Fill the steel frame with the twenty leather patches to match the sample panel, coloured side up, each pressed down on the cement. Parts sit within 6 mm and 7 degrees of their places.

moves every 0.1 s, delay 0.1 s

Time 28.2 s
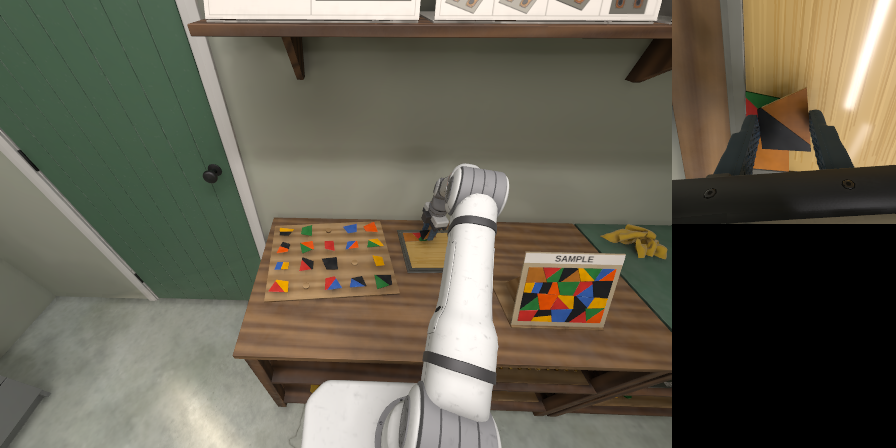C544 R595688428500600507511507401042e568578350

R519519509
R506514503
R500507500
R500503499
R500502500
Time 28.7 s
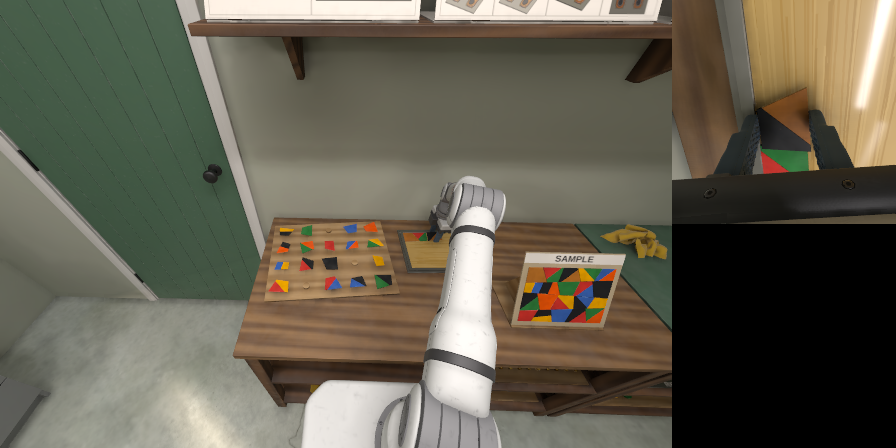C544 R602695432500600507504507400042e573590353

hold
hold
R500500500500501500510
R500500500500501500504
hold
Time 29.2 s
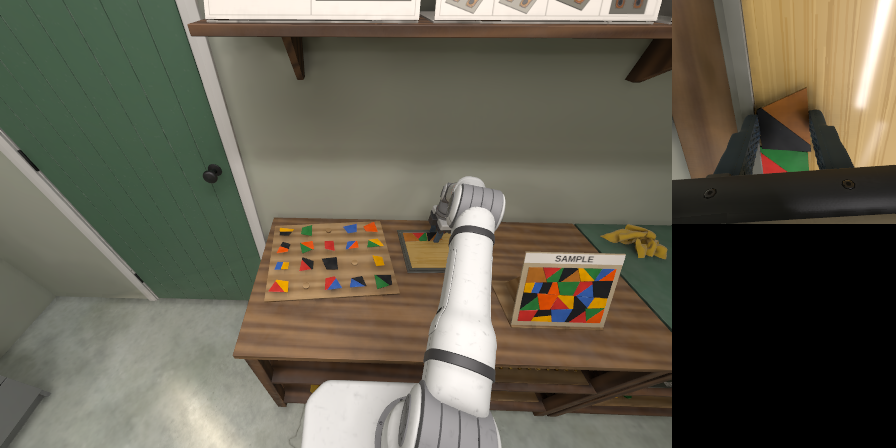C544 R602695432500600507503507400042e573591353

hold
R498501501500499500500
R495501504500498500500
R494501505
hold
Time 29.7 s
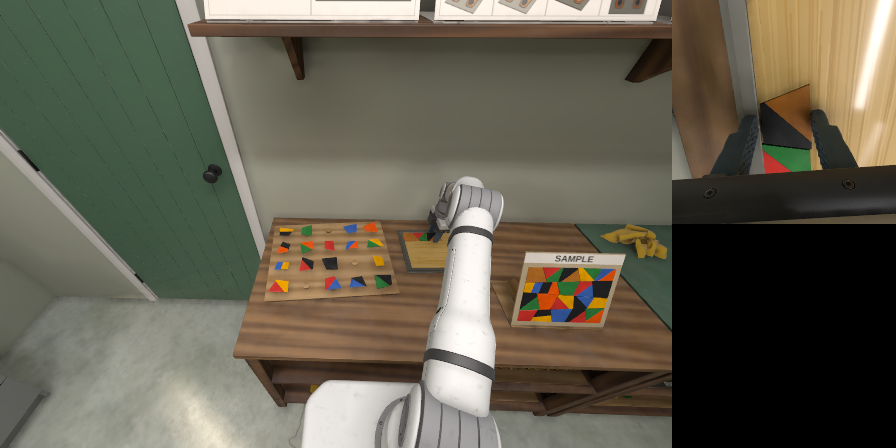C544 R601695433500600507505507400046e573591353

R499499500
R500496496
R493488493501499500505
R481477493500499500500
R465476494499499500500
